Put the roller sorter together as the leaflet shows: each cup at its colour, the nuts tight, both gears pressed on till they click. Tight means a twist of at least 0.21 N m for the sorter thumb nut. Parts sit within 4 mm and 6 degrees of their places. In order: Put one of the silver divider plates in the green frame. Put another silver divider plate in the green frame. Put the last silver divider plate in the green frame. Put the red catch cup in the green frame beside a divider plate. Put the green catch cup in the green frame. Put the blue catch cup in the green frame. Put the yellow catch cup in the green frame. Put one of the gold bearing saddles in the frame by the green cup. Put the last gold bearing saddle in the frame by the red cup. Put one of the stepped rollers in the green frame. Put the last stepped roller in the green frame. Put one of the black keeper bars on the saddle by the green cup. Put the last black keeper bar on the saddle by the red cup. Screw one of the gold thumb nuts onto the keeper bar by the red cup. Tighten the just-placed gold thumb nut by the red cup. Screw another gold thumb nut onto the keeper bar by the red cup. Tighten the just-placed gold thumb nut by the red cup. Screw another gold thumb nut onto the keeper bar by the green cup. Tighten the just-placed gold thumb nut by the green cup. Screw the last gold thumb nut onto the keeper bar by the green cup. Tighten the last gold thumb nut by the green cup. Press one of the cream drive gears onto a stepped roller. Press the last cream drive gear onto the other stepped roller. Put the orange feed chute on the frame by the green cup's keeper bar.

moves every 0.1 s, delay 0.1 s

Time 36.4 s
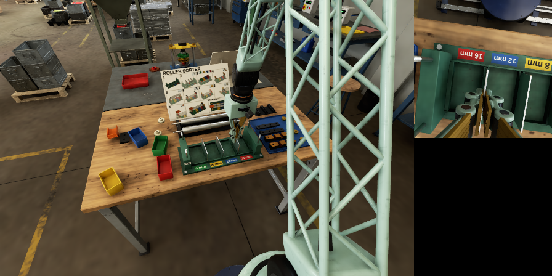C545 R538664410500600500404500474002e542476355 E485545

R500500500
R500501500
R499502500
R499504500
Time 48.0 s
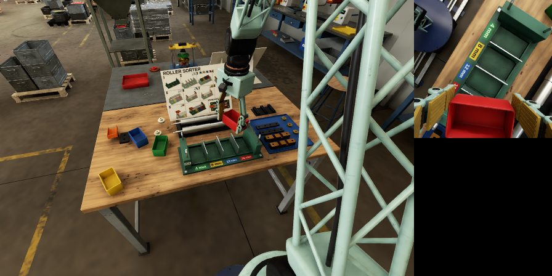C545 R530634407499600499442500582109e539460331 E485545

R521508508501525498500
R516515506501518498500
R510523504500509499500
R505529502
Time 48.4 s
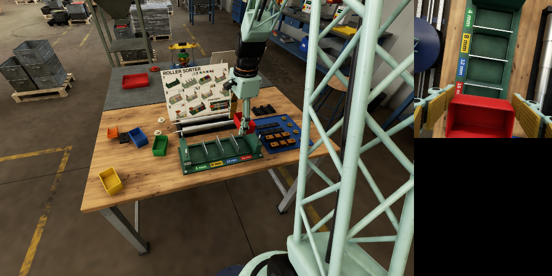C545 R538639410500600499474500596109e544462336 E485545

R501533501501500499500
R500532500
R499531500
R499532500
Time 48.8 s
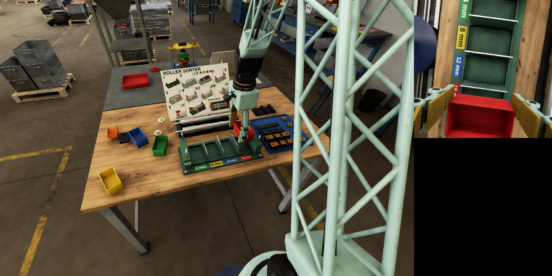C545 R539653411500600499474501597109e544469346 E485545

R500532499
R500529500
R500520500
R501520496
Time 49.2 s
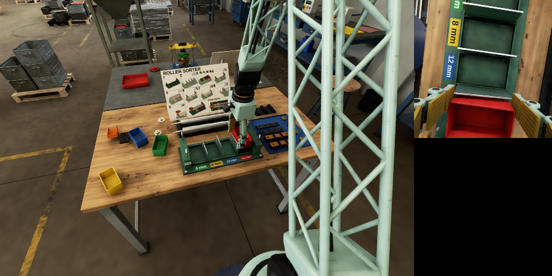C545 R539664412499600507474493596109e543474354 E485545

R500519498
hold
R498518498
hold
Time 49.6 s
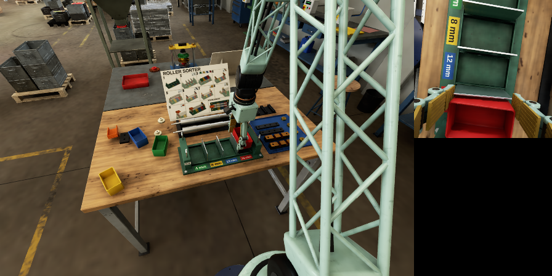C545 R539664412498600508474492596109e544474354 E485545

hold
hold
R499520497490500498500
R499522497489500497500
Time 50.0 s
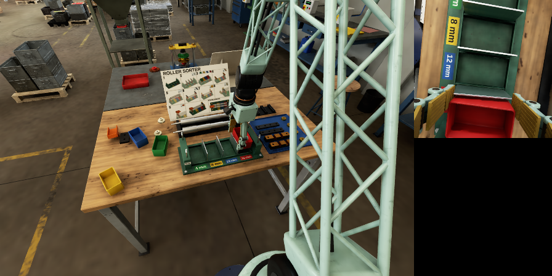C545 R539664412498600508474492596109e544474354 E485545

R499524497488499497500
R500501501500500500500
hold
hold
